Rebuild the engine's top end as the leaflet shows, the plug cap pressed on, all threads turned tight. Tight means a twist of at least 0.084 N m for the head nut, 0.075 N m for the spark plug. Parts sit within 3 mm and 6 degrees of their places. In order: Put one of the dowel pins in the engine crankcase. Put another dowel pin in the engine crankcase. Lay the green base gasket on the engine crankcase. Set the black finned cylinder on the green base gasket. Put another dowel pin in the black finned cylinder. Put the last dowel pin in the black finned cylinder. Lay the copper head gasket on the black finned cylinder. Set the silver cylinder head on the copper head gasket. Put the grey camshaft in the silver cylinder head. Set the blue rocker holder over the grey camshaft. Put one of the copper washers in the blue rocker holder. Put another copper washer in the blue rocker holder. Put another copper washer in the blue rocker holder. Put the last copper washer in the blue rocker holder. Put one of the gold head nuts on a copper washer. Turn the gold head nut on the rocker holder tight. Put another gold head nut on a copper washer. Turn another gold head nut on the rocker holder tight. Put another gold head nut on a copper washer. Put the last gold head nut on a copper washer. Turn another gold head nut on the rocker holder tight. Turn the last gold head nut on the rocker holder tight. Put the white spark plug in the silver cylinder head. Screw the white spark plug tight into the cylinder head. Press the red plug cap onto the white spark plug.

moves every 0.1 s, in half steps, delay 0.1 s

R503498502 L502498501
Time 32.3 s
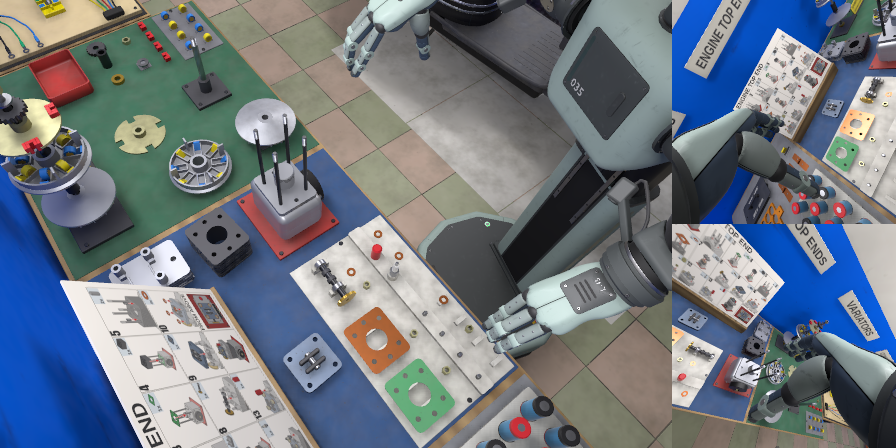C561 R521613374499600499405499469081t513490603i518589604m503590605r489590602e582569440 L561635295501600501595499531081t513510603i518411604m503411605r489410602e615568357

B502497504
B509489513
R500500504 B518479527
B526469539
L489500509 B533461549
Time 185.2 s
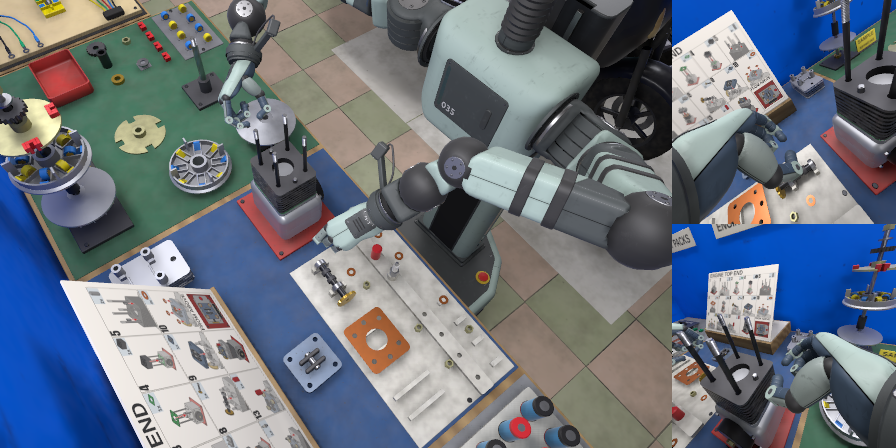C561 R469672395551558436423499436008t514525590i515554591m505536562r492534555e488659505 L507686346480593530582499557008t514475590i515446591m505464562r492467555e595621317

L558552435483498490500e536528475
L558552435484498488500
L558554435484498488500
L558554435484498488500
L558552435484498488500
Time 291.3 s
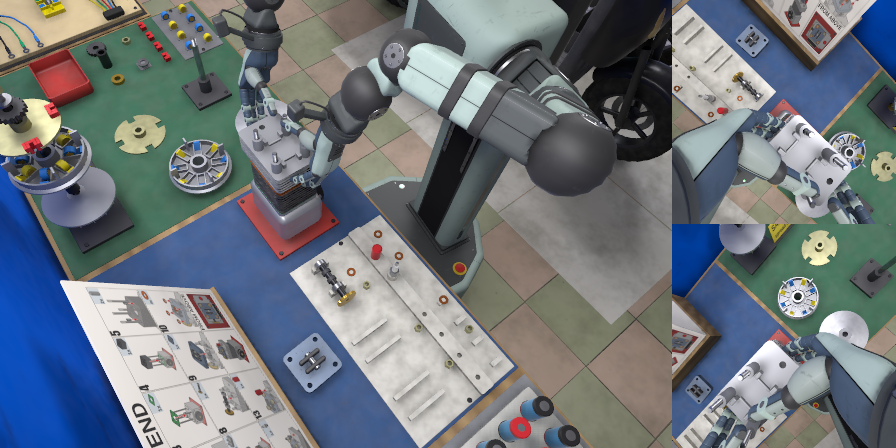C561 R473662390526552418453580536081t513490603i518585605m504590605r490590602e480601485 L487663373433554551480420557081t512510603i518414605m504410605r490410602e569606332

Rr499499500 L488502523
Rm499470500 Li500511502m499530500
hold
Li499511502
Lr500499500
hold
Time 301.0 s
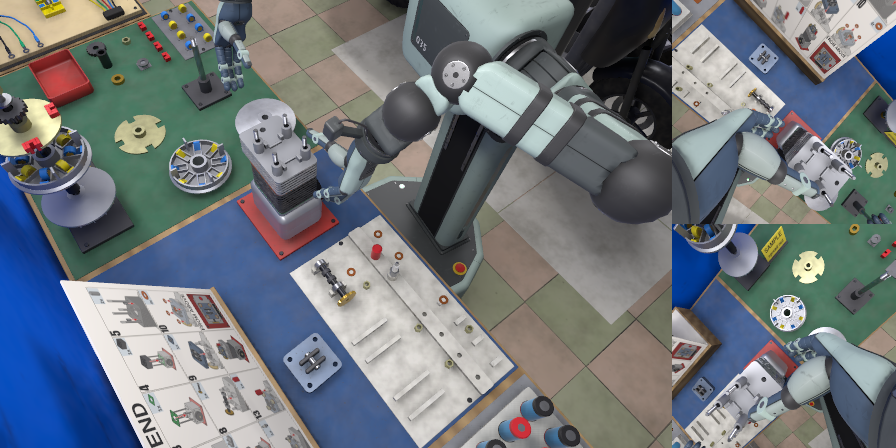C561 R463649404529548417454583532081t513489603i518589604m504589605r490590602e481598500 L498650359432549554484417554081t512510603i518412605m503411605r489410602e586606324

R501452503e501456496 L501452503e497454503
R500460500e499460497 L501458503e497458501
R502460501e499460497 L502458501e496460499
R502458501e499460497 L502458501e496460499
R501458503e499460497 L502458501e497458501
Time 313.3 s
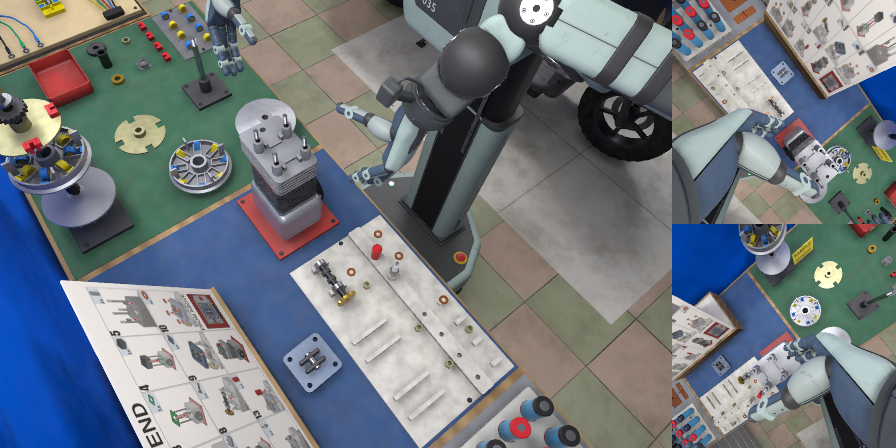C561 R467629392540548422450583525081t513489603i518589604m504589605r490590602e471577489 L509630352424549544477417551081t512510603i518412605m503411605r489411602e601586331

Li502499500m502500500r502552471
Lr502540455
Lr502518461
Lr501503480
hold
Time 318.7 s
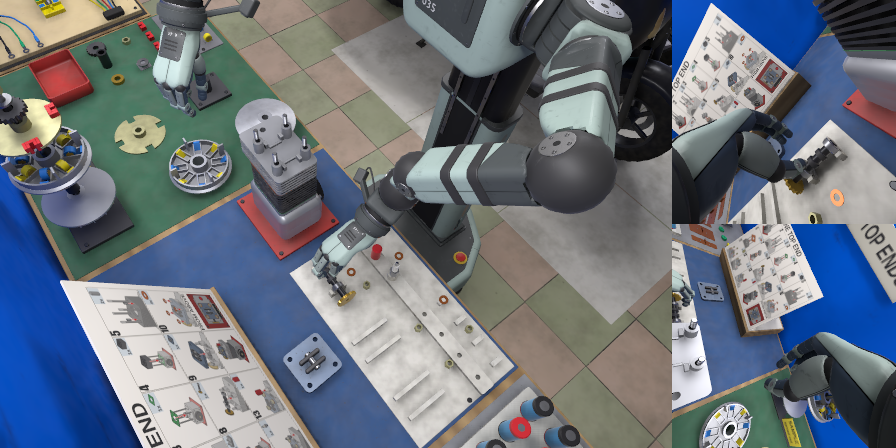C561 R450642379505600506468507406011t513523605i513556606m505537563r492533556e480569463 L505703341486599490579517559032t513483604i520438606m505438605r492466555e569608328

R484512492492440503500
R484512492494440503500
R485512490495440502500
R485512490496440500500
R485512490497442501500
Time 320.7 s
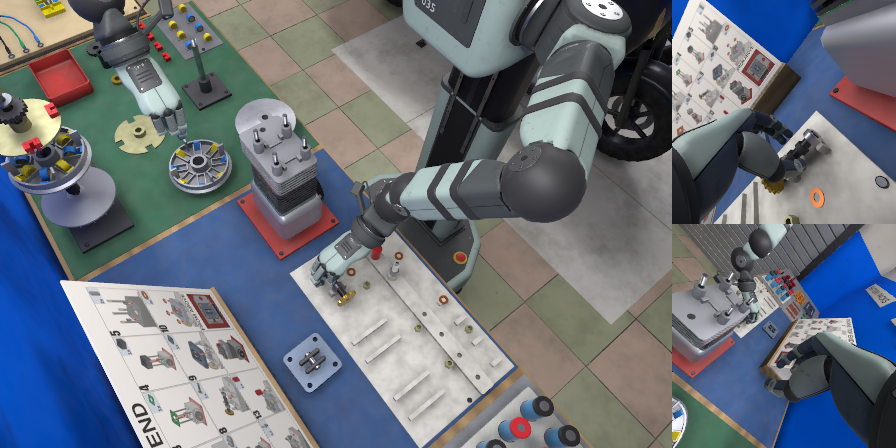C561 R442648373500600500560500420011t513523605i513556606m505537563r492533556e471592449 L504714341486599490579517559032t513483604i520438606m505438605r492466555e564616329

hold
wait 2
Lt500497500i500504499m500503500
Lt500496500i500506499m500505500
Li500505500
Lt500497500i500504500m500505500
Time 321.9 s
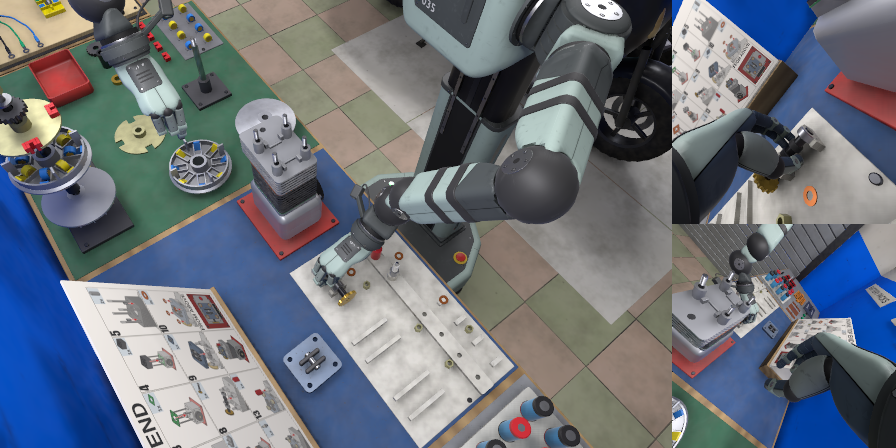C561 R442648373500600500560500420011t513523605i513556606m505537563r492533556e471592449 L504716341486599490579517559017t512477604i520447605m505447605r492466555e563617329

Lt500496500
Lt501497499i500503499m500504498
Lt501490497i499508498m500509497r500500498
Lt502486495i499510497m500510496
Lt502486495r500500497
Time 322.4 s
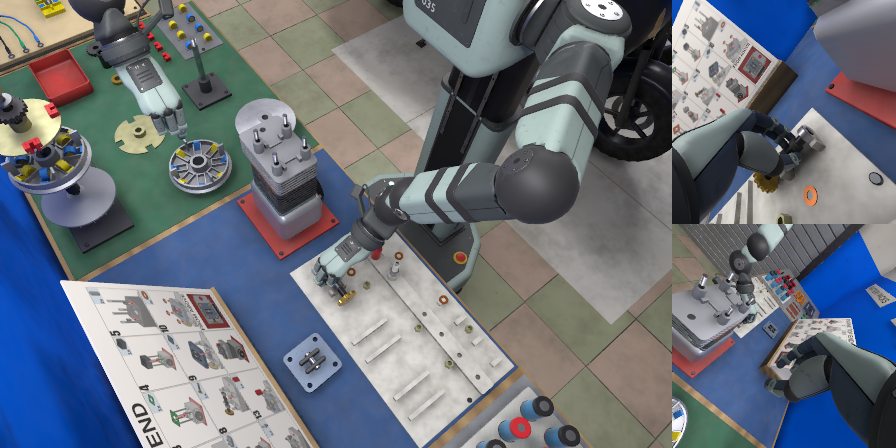C561 R442648373500600500560500420011t513523605i513556606m505537563r492533556e471592449 L504716341486599490579517559012t512474604i520448605m505448605r492466555e563617329

L501492503i499507498m499508497
L501480503t502487496r500500498e511494497
L502470501r500500498
L502466501r500500498
L499454506t501486495r500500498
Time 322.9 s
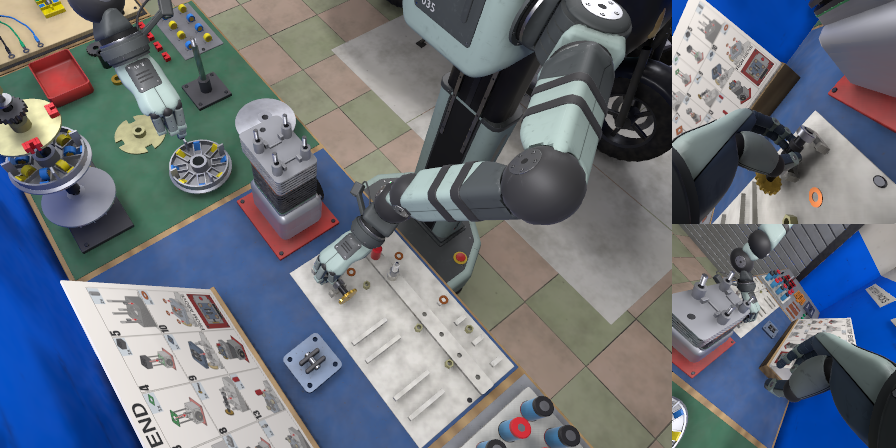C561 R442648373500600500560500420011t513523605i513556606m505537563r492533556e471592449 L504713341486599490579517559011t513473604i520449605m505450605r492466551e565615328

L494440512t501483494i499509497m500508496r500500498
L489424521t502481493m500509496r500499498
L484408530t502480492i498510496m500510495
L482398534t502479492i498511496m499511495
L482396534r500499499
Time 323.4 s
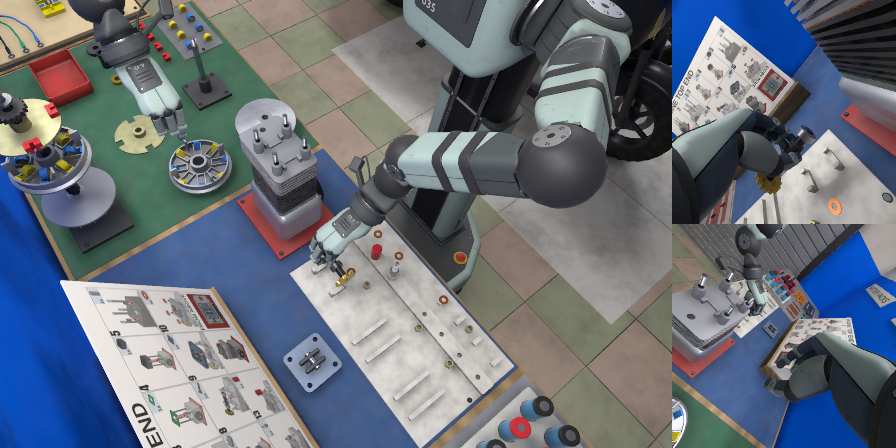C561 R442648373500600500560500420011t513523605i513556606m505537563r492533556e471592449 L502696345486599490579517559011t513473604i520450605m506450605r492466548e566605330

L482398534
L482398534
L483402532
L486412531
L488428528e505464521
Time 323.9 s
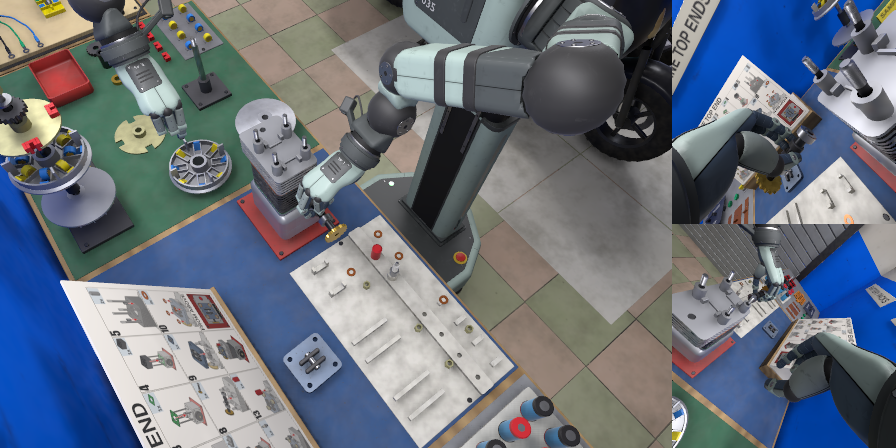C561 R442648373500600500560500420011t513523605i513556606m505537563r492533556e471592449 L497669353486599490579517559010t513473604i521450605m505450605r492465547e562585339

L491444522e506476514
L491454518e504478513
L491458518e501478516
L491464522e498480517
L489470526e492480523
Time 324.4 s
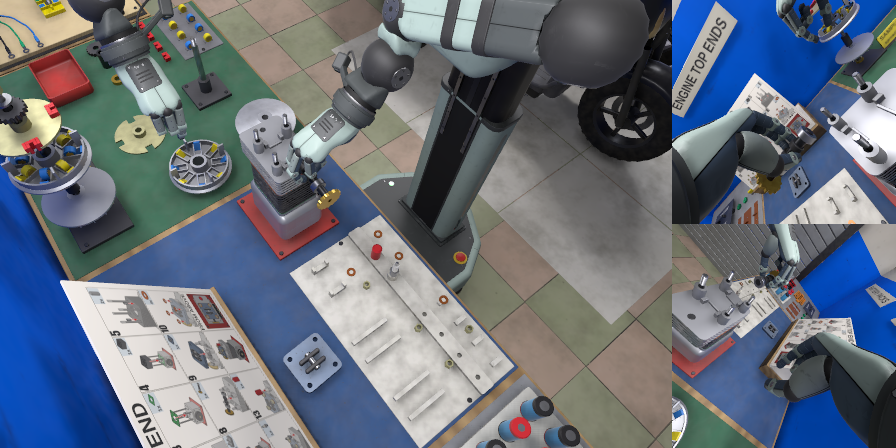C561 R442648373500600500560500420011t513523605i513556606m505537563r492533556e471592449 L494654359486599490579517559010t513473604i521450605m505450605r492465547e564576345

L485480528500500500500e487474534
L482488534e479476536
L481492537e474486534
L481494537
L481496537
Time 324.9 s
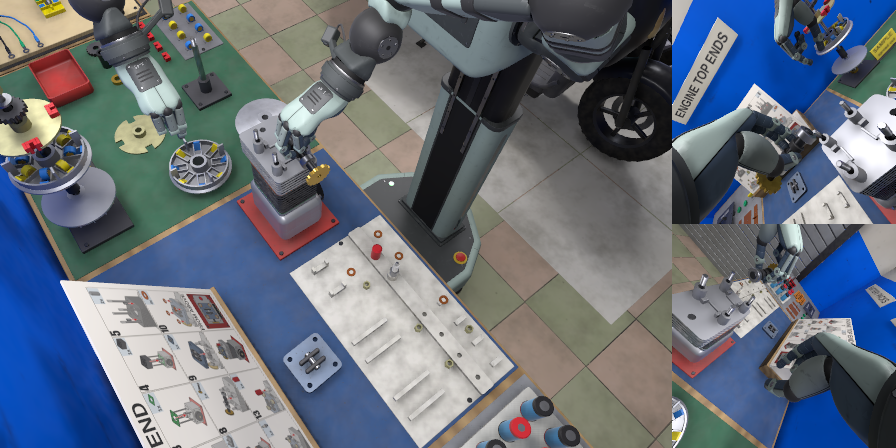C561 R442648373500600500560500420011t513523605i513556606m505537563r492533556e471592449 L489649367487599490579517559010t513473604i521450605m505450605r492465547e559570354

L481496540
L481500542
L480506544
L485508533t504479492r499499500
L494504515
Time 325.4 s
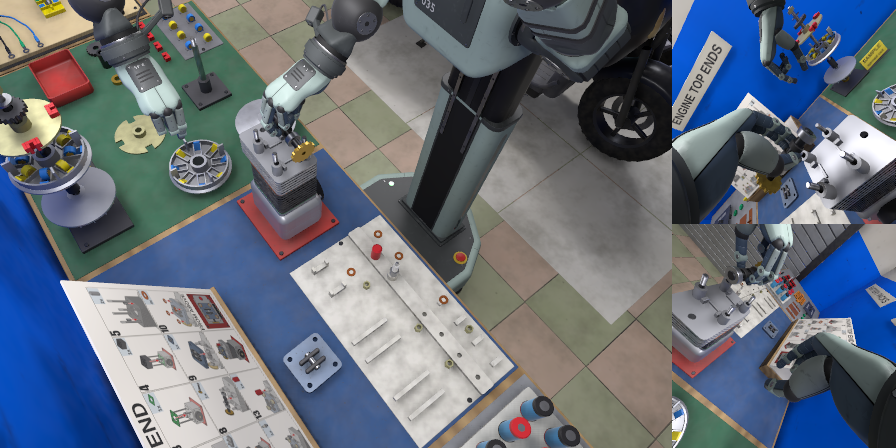C561 R442648373500600500560500420011t513523605i513556606m505537563r492533556e471593449 L483650377487599490579517559010t513473604i521450605m505450605r492465547e551570364

L501500503
hold
hold
hold
L503516499498502499500
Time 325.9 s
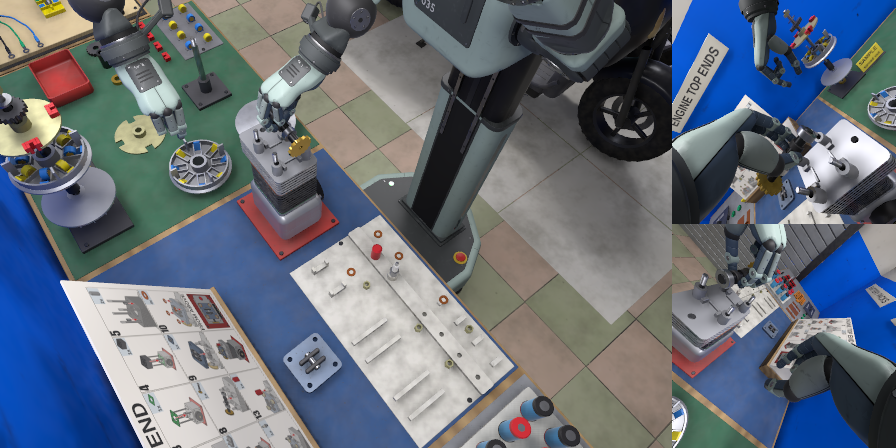C561 R442648373500600500560500420011t513523605i513556606m505537563r492533556e471593449 L482651379487599490579517559010t514473604i521450605m505451605r491464547e549570365

L501538498496502498500
L501552498496502498500
L500550500496500498500
L502542501496500498500
L503530499t502478491i497511496
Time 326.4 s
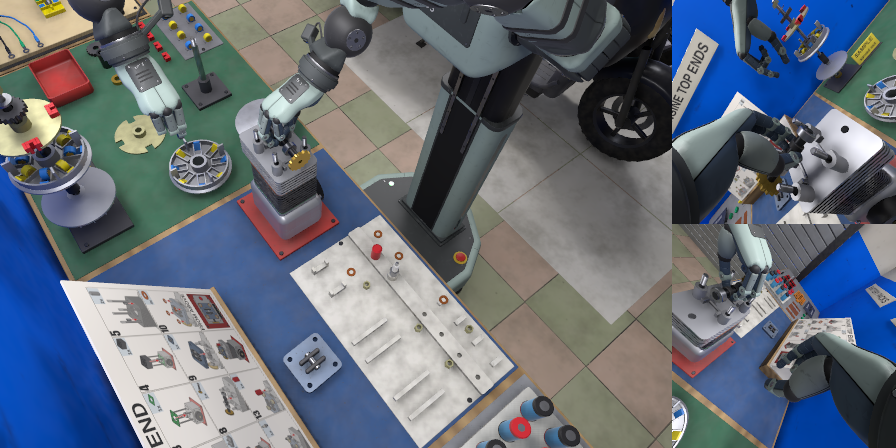C561 R442648373500600500560500420011t513523605i513556606m505537563r492533556e471593449 L482660378488599488580517558010t514473604i521450605m505451605r491464547e544575366

L504520500
L504516500
hold
Lt502479492e495510493
L503502499
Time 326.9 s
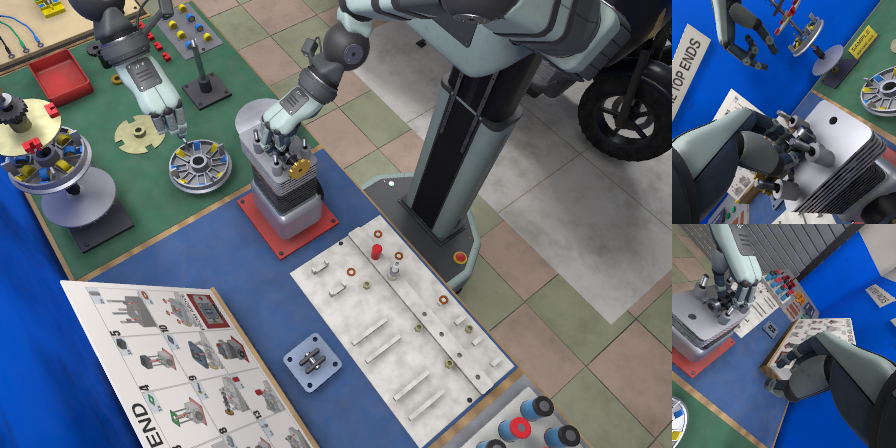C561 R442648373500600500560500420011t513523605i513556606m505537563r492533556e471592449 L482666378488598487580517557010t513473604i519450605m505451605r491464547e541578367

hold
L503502499t502484494i499508497m500508496
Lt500494499i500503499m500503499
Lt500501500i500499500m500499500
L503502499
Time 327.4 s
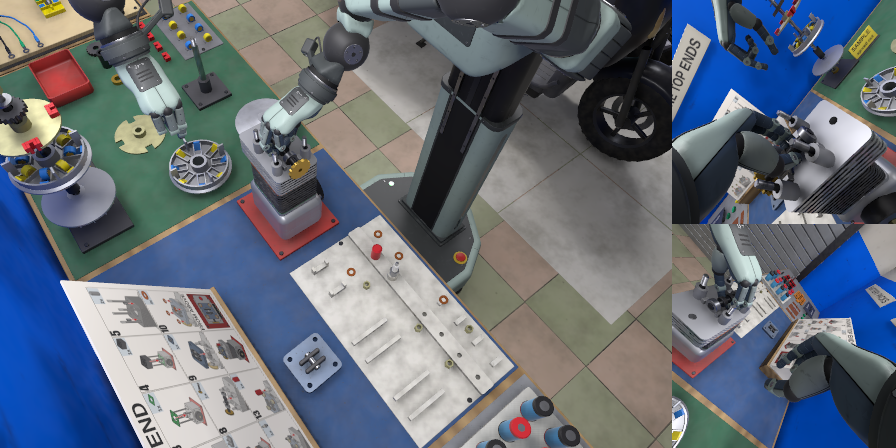C561 R442648373500600500560500420011t513523605i513556606m505537563r492533556e471592449 L482666378488598487580517557011t513474604i520450605m506450605r491464547e541579367

Li500499500m500499500
Lt501499499i500498500m500498500
Lt501501499i500496500m500497500
Lt501505500i500493500m500492500r500501502
Lt500506500i500494500r500501504
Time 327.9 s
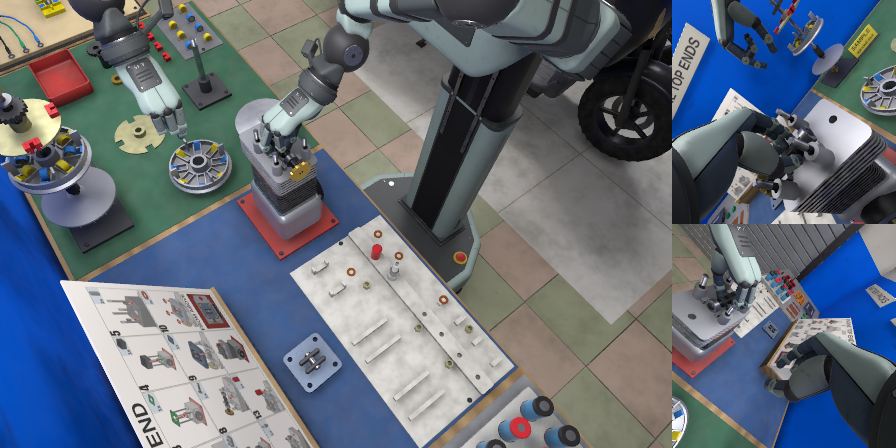C561 R442648373500600500560500420011t513523605i513556606m505537563r492533556e471592449 L482667378488598487580517557016t513477604i519448605m505448605r491464547e540579367

Lr500501504
L504496502t500501500i500498500r500501505
L504482502
L503466499t500498500r501501504
L503454499
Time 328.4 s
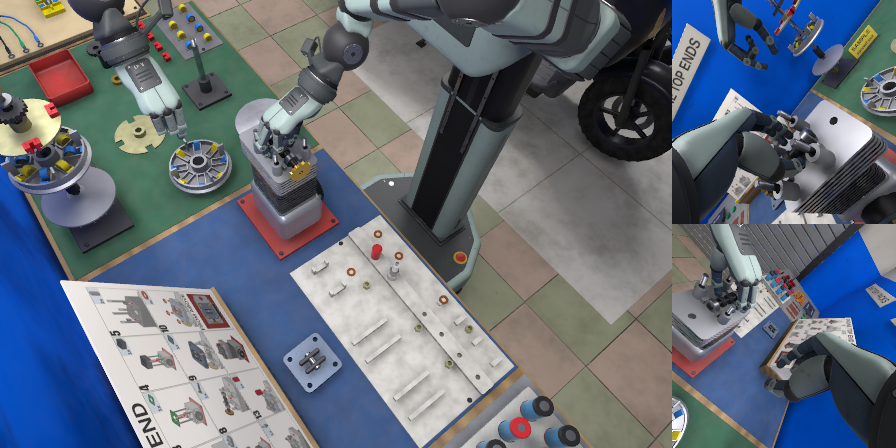C561 R442648373500600500560500420011t513523605i513556606m505537563r492533556e471592449 L481665378488598487580517557028t513482604i519441605m505441605r491465553e541578367

L504448502
L504452502
L502462501
L503478499e512486504
hold
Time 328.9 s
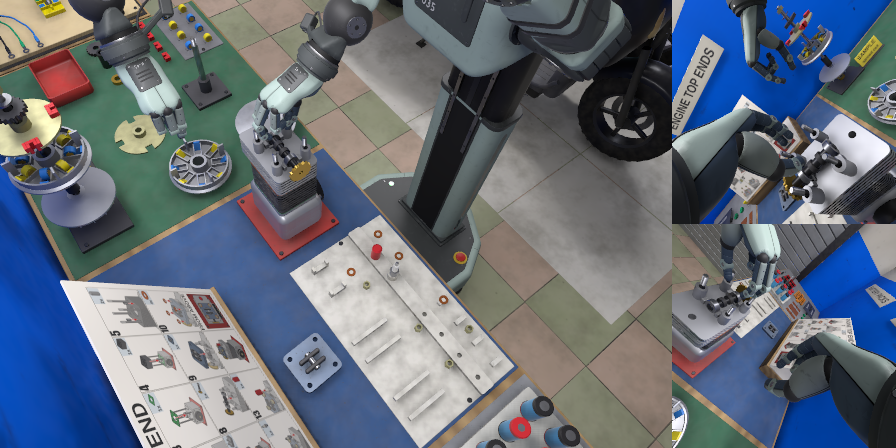C561 R442648373500600500560500420011t513523605i513556606m505537563r492533556e471592449 L481653378488598487580517557026t513480604i520441605m505441605r492466556e547571366

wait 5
L504498500
hold
hold
hold
Lt500502501i501497500m500499500
Lt500513502i501483500m500491500r499500505
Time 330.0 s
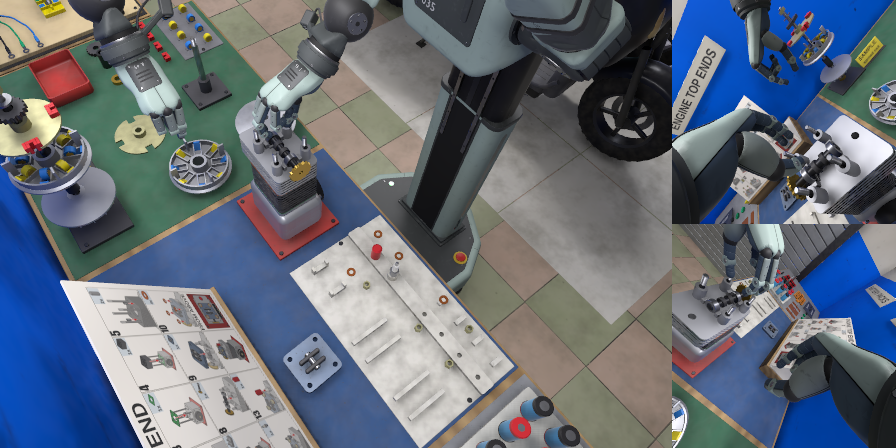C561 R442648373500600500560500420011t513523605i513556606m505537563r492533556e471592449 L482652378488598487580517557026t513480604i520441605m505441605r492466556e548570367

Lt497532498i500465495m500474498r498492525
Lt499541490i498459488m499460492r497460541
Lt500535486i497466485m498463489r497436530
Lt501523486i498481488m498473487r498435509
Lt501511491r501458491
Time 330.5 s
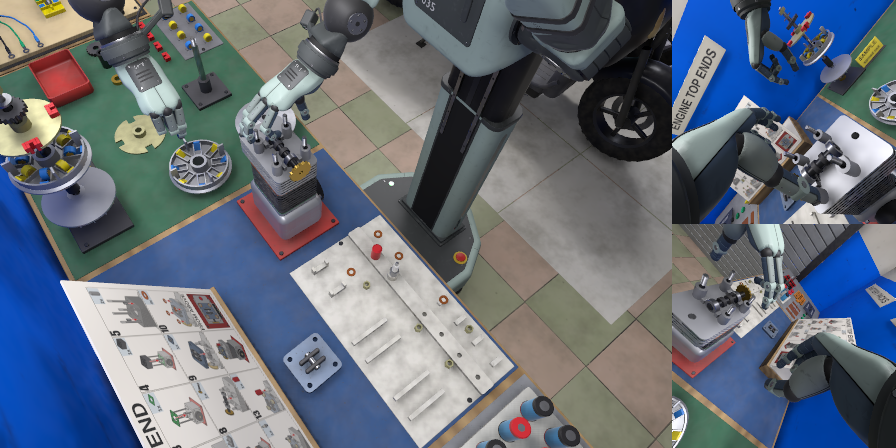C561 R442648373500600500560500420011t513523605i513556606m505537563r492533556e471592449 L482652378488598487580517557081t512520598i519398596m505403600r488433597e548570367

hold
Lr501492495
L505498487t500497503i500503503m500504504r500505504
L511496461501500498500t500493506i500507506m500508507r500510508
L514498447504498497500t500490508i500510508m500511508r500512509
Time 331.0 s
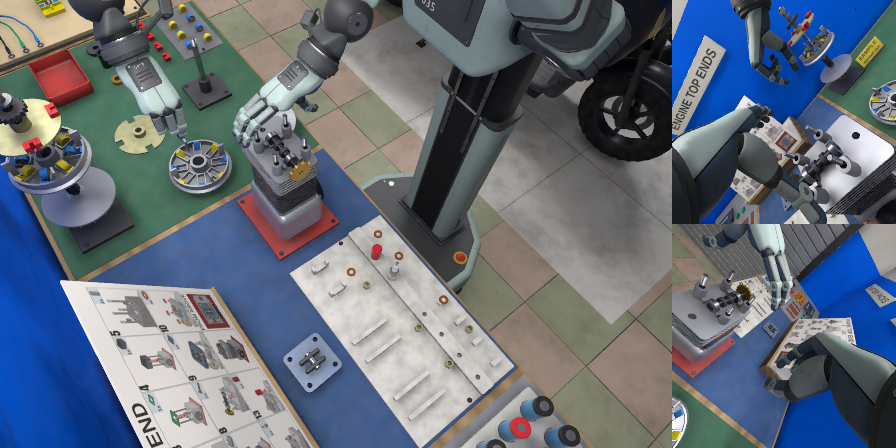C561 R442648373500600500560500420011t513523605i513556606m505537563r492533556e471592449 L482652377488598487580517557081t513530590i518391590m503391592r489391589e548570366

L514498447t500490507i500511508m500511508
L513508444503498499500i500506504m500505503
L515520436504498497500t500495502i500505503m500505503r500503502
L517536423505498496500t500499501i500501501m500501501
L519550415505498496500t500499500i500506503m500504502e530546434
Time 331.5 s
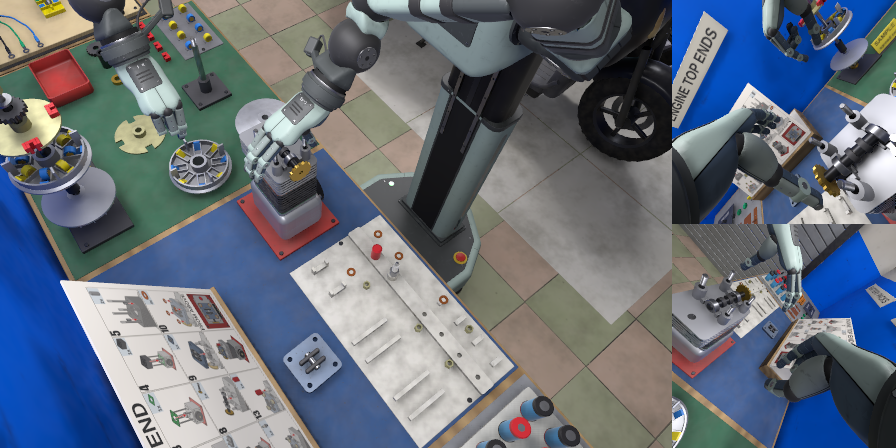C561 R442648373500600500560500420011t513523605i513556606m505537563r492533556e471592449 L485654362491599490580514559081t513518599i518403599m504403601r489403599e556572354

L520560414504498497500t500503498i500502501m500501500e527554435
L521568416504498497500t500499500m500501500e526556441
L519570420504498497500t500496501i500501500m500501500e524556449
L517572423504498497500t500487504i500506502m500504501e520558456
L517572423504498497500t500501500i500499500m500499500e520556461
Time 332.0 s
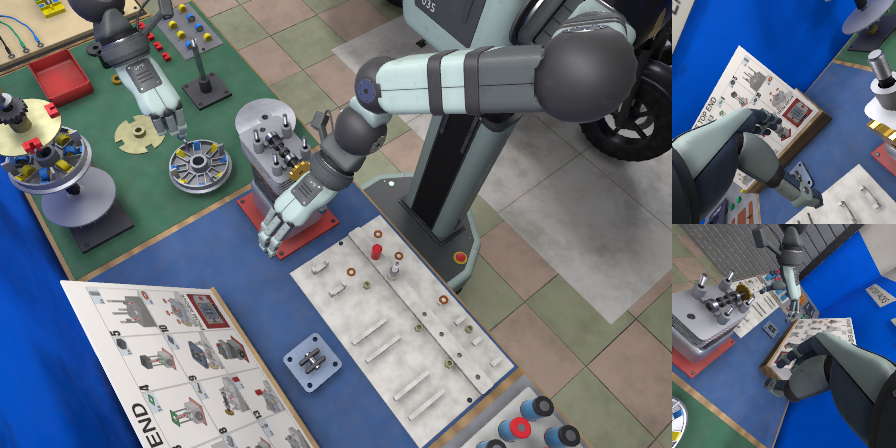C561 R442648373500600500560500420011t513523605i513556606m505537563r492533556e471592449 L489671339495600494579508561081t513517600i518406601m504406602r489405600e564585338

L517572423504498497500t500500501i500498499m500499500e518556466
L518572422504498497500t500505499i500497499m500498500e515556472
L518572422504498497500m500499500e509556478
L517570423504498497500t500501499e505556482
L516570425504498497500
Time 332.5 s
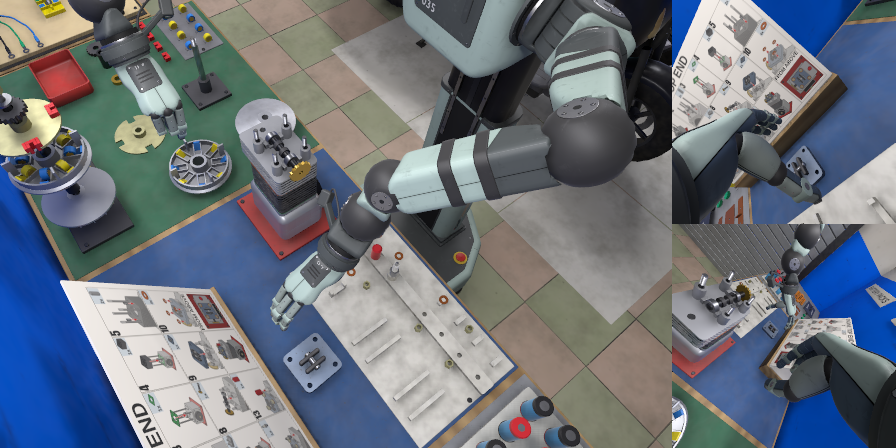C561 R442648373500600500560500420011t513523605i513556606m505537563r492533556e471592449 L494691318498600498578503563081t512515601i518406601m504406603r489405600e569600330

L517564432504498497500
L514550447
L509530466501500498500
L504512488
L500500500
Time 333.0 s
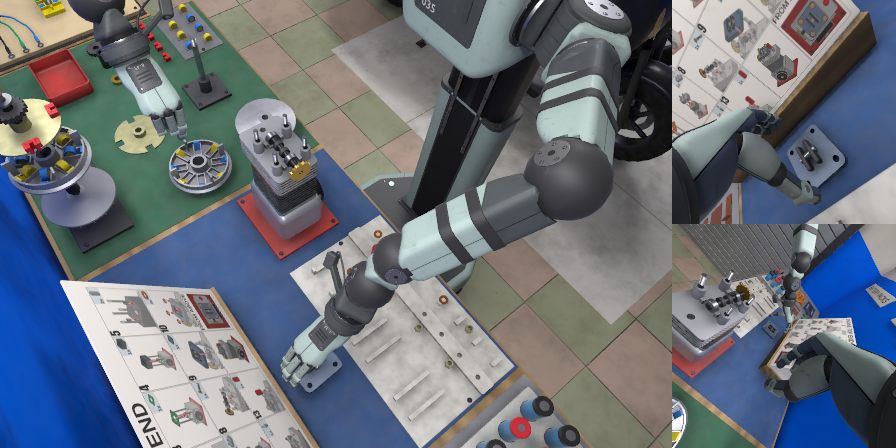C561 R442648373500600500560500420011t513523605i513556606m505537563r492533556e471592449 L497707301500600501577499563081t513515600i518406601m504405603r489405600e569611327

hold
hold
hold
hold
L499498506
hold
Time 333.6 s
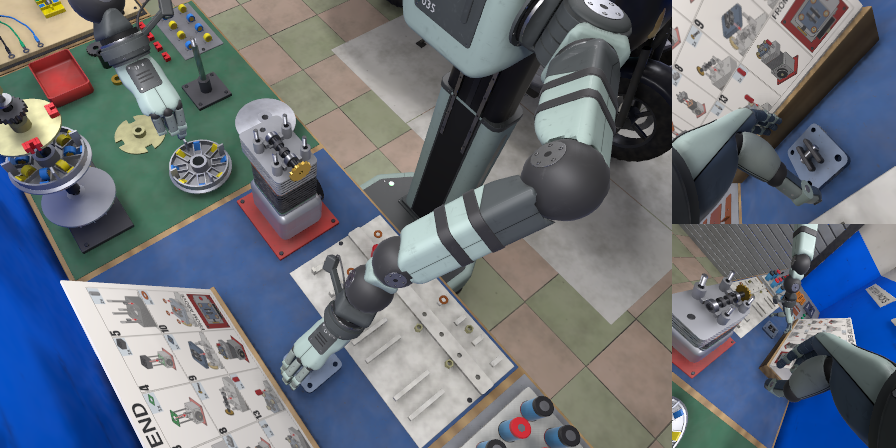C561 R442648373500600500560500420011t513523605i513556606m505537563r492533556e471592449 L497707301501600501577499563081t513515600i518406601m504405603r489405600e569611327

L500496504
hold
hold
L501520503
L501542503
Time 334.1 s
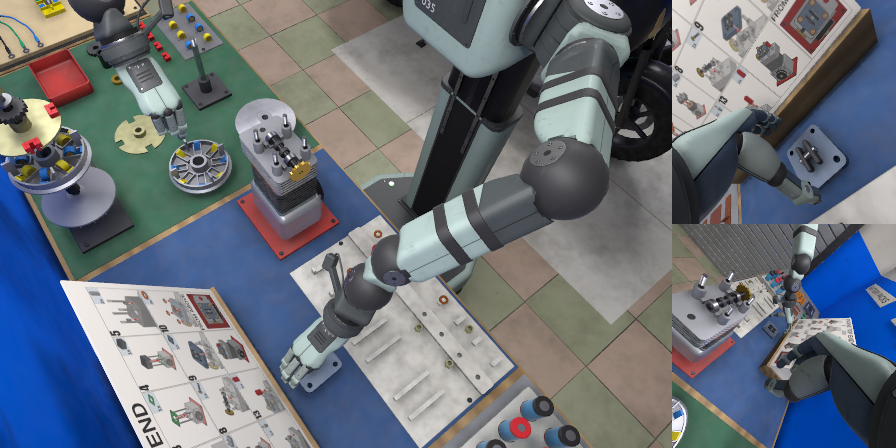C561 R442648373500600500560500420011t513523605i513556606m505537563r492533556e471592449 L497707301500600500577499563081t513515600i518406601m504405603r489405600e568611328

L501550503499500502500
L501544503
L502534501
L504526502
L503514504
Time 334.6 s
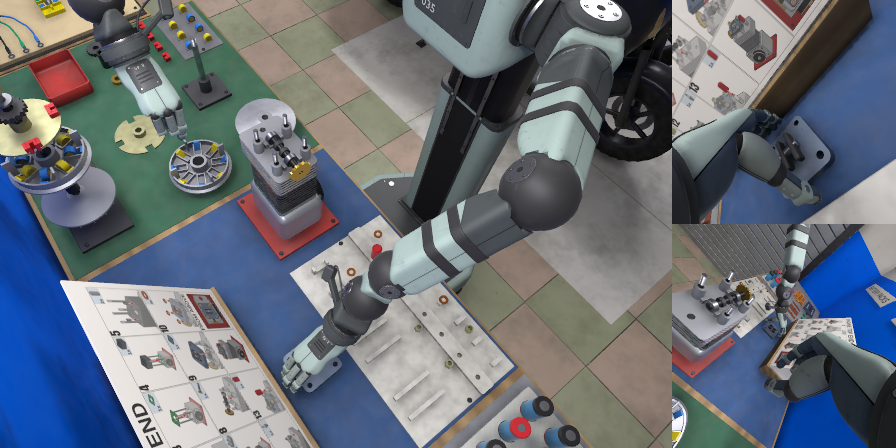C561 R442648373500600500560500420011t513523605i513556606m505537563r492533556e471592449 L496719301500600500577500564081t513515600i518406601m504405603r489405600e565619328

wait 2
Lt500499501i500501501m500502501r500502501
Lt500496503i500504503m500506503r500506503
Li500505503
Lt500495502i500506502m500505501r500505501
Lt500494502i500506502m500505500r500505500
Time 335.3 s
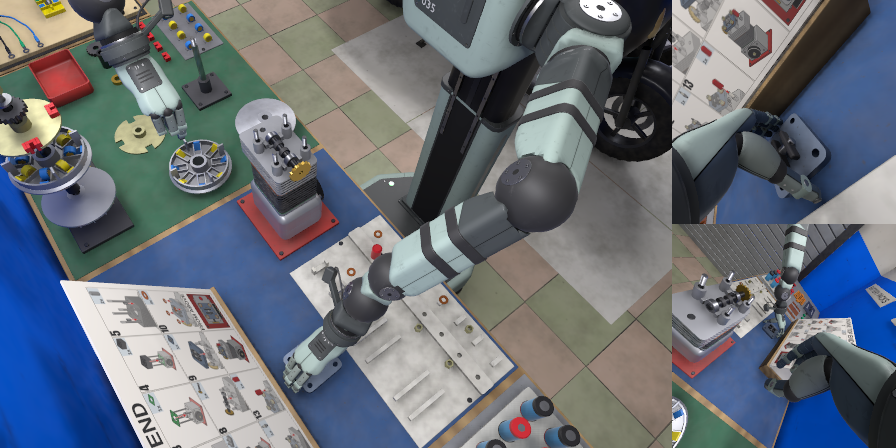C561 R442648373500600500560500420011t513523605i513556606m505537563r492533556e471592449 L497720301500600500577500563081t512513602i518409603m504410605r489409602e565621329

Lm500505500r500505500
Li500503501m500505500r500505500
Lm500505500r500505500
Lt500498500i500501500m499500500r500501500
Lt500493502i500503501m500501500r500501500
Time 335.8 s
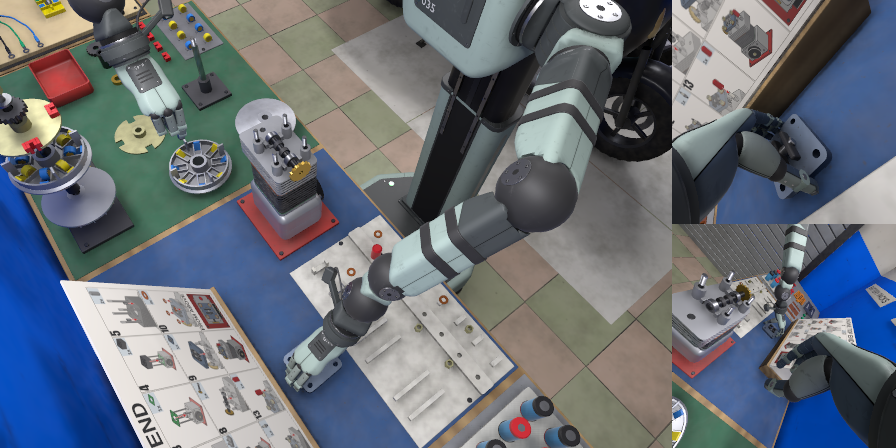C561 R442648373500600500560500420011t513523605i513556606m505537563r492533556e471592449 L497720301500600500577500563080t513508604i518415605m504416605r489416602e565621329

Lt500482503i500509502m500504500r500503501
Lt500473502i500515502m500508500r500504501
L501496503t500471502i499516502m500509500r500505501
L499486502
L499470502
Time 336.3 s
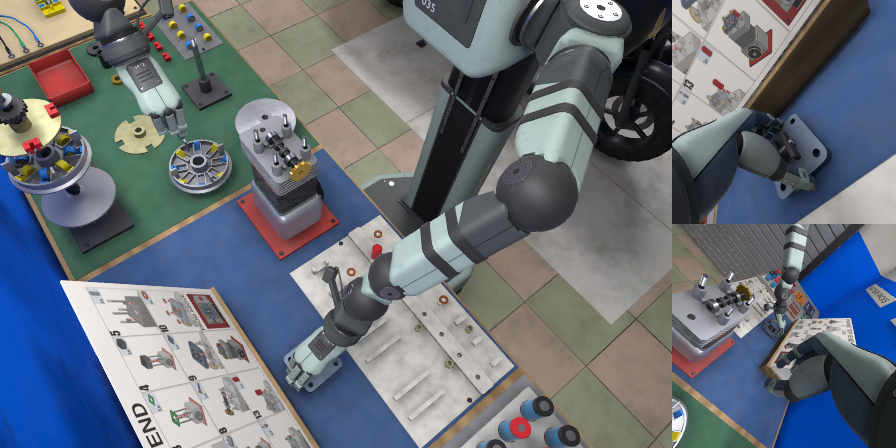C561 R442648373500600500560500420011t513523605i513556606m505537563r492533556e471592449 L497720301500600500577500563075t513505605i518416606m503416605r489417602e565620329

L499446502
L501426507e516458495
L498412521e517448498
L495406540e512444502
L489406560
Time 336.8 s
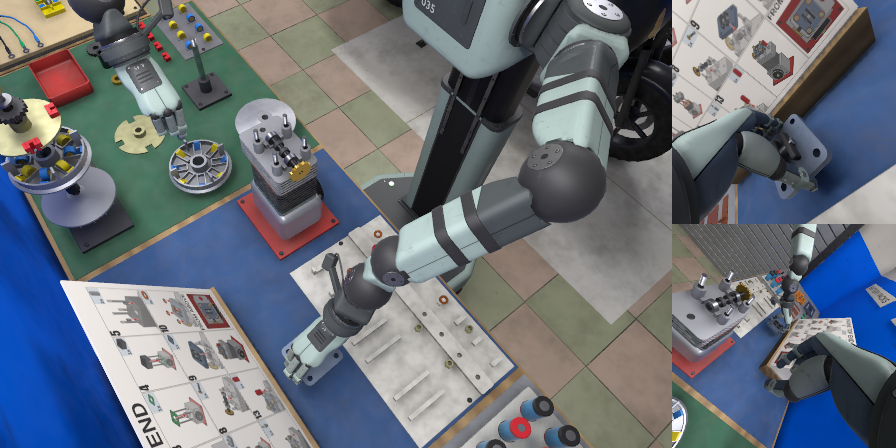C561 R442648373500600500560500420011t513523605i513556606m505537563r492533556e471592449 L496706303500600500577500563075t513505605i517416606m503417605r489417602e569610328

L487410572
L484412578500502500500
L486414579t498473501i500515502
L486414579
L486414579501502498500
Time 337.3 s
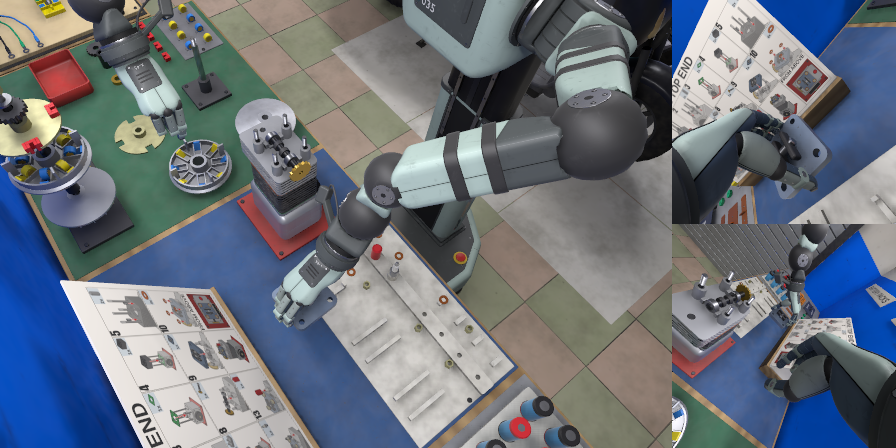C561 R442648373500600500560500420011t513523605i513556606m505537563r492533556e471592449 L493682321499600500578500563075t513505605i517416606m503417605r489417602e570594331

L486414579
L487416577500502500500
L488424570e484460535
L490434562
L492450554
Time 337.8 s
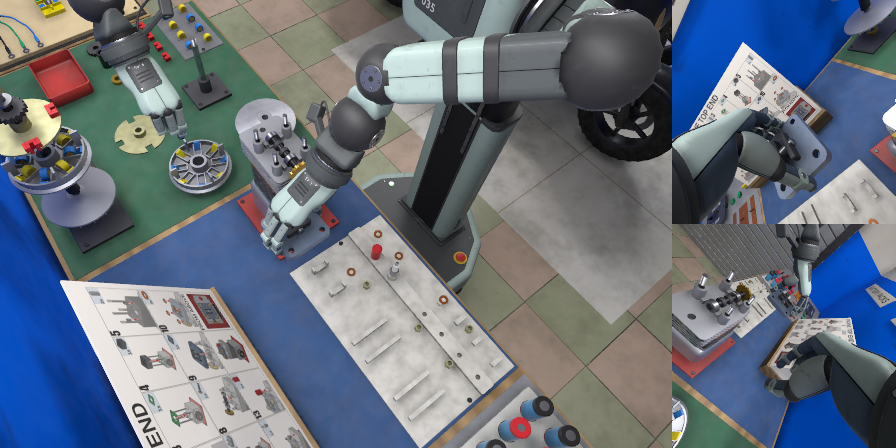C561 R442648373500600500560500420011t513523605i513556606m505537563r492533556e471592449 L489661341500600500579500562075t512505605i517417606m503417605r489417602e567579341

L494466546500502500500
L494476542
L494476542
L494478542
L494480542
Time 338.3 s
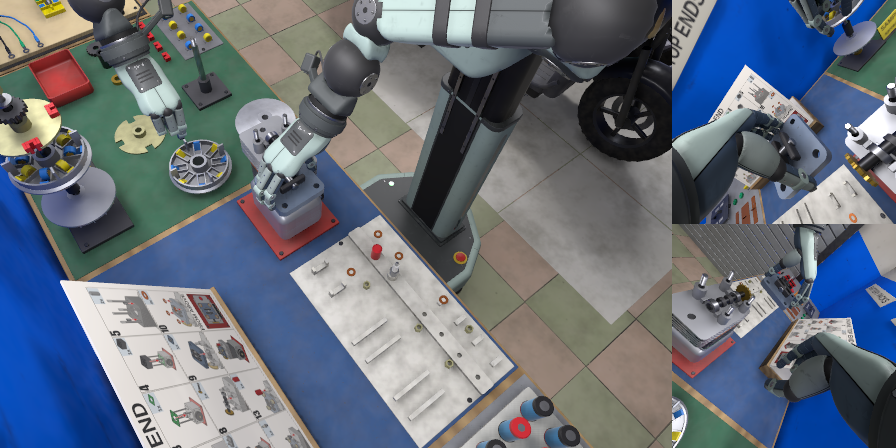C561 R442648373500600500560500420011t513523605i513556606m505537563r492533556e471592449 L487652353500600500579500561075t512504605i517417606m503417605r489417602e564573348

L495486540500502500500
L495492540
L495496540
L496496543
L494496546
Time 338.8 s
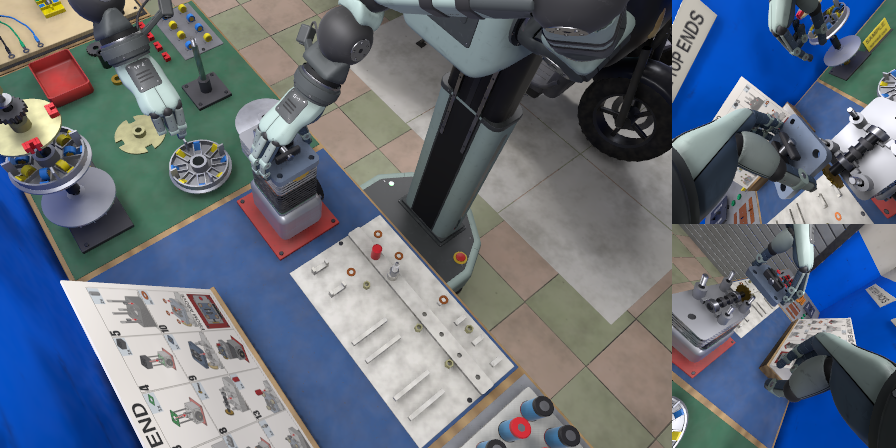C561 R442648373500600500560500420011t513523605i513556606m505537563r492533556e471592449 L485649364500600500580500560075t512504605i517417606m503417605r489417602e559570355

L494496546
L493498544500502500500
L495498540e476506519
L497502537
L498508530
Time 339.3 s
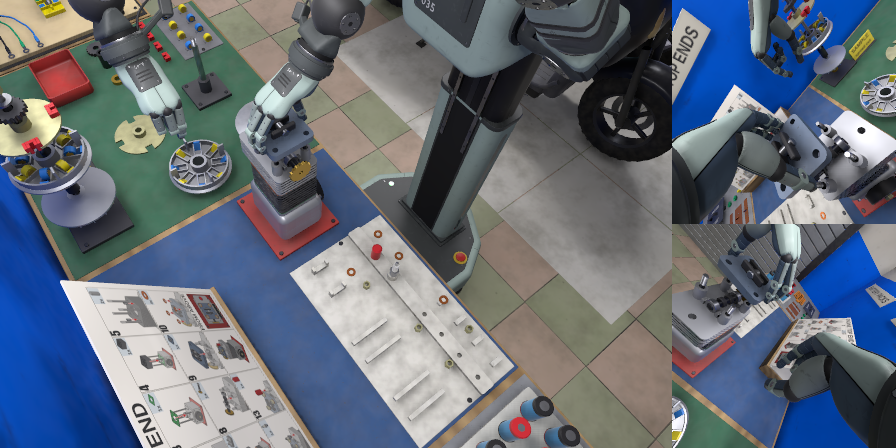C561 R442648373500600500560500420011t513523605i513556606m505537563r492533556e471592449 L483649375500600500580500560075t512504605i517417606m503417605r489417602e554569362

L500506518
hold
hold
hold
hold
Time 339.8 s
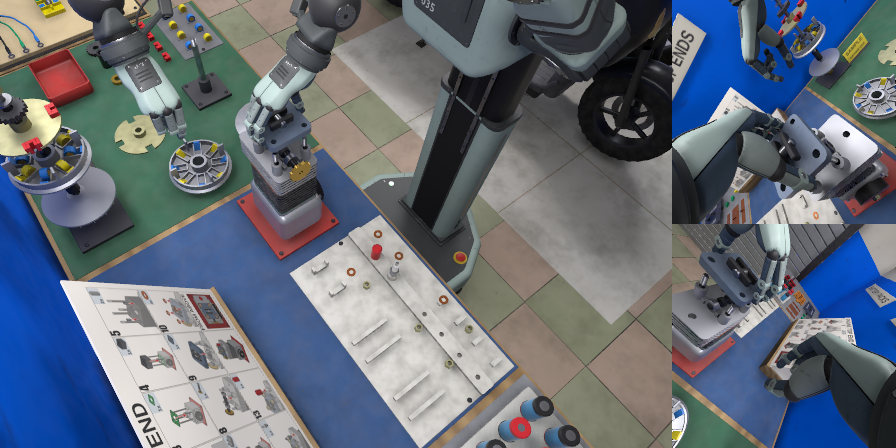C561 R442648373500600500560500420011t513523605i513556606m505537563r492533556e471592449 L482650380500600500580500560075t512504605i517417606m503417605r489417602e551569364

hold
L505498498m501509501
hold
hold
hold
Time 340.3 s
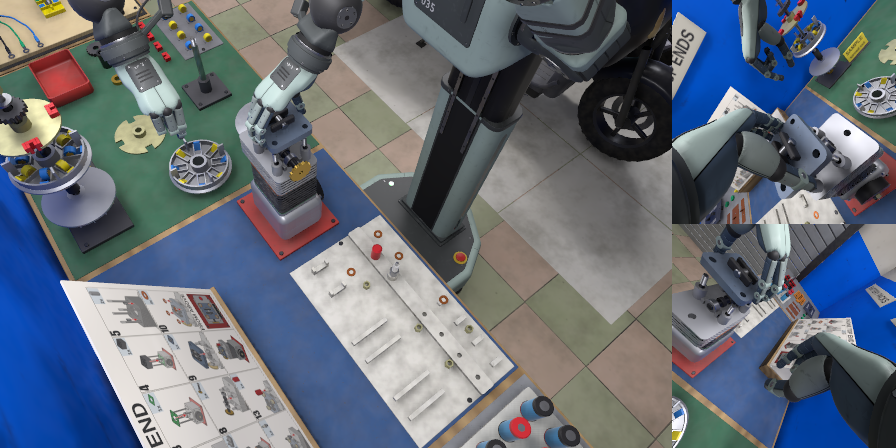C561 R442648373500600500560500420011t513523605i513556606m505537563r492533556e471592449 L482651379500600500580500560075t512505605i517417606m503417606r489417602e551569364

L503506504496502498500
L500512504493504496500
L501510503493504496500
hold
hold
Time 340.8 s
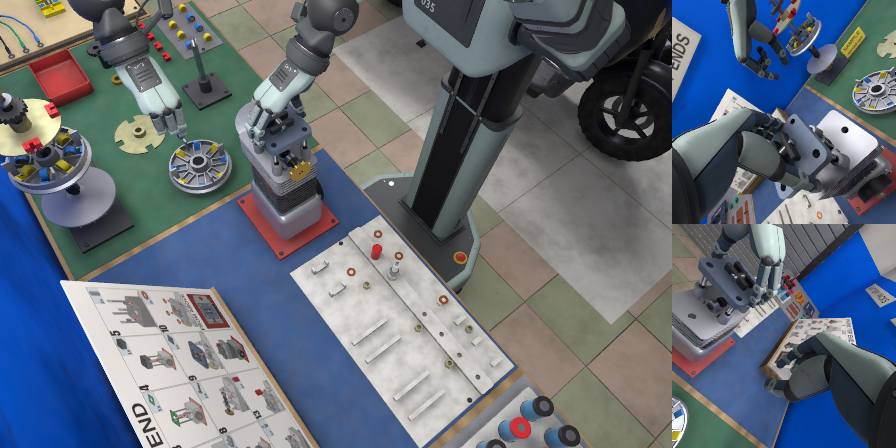C561 R442648373500600500560500420011t513523605i513556606m505537563r492533556e471592449 L482653379503600496582500558075t512505605i517417606m504417606r489417602e549570366

Lt500474501
L504498500502500501500
L503504499504498502500
L503512499504498505500
L503514499504498505500
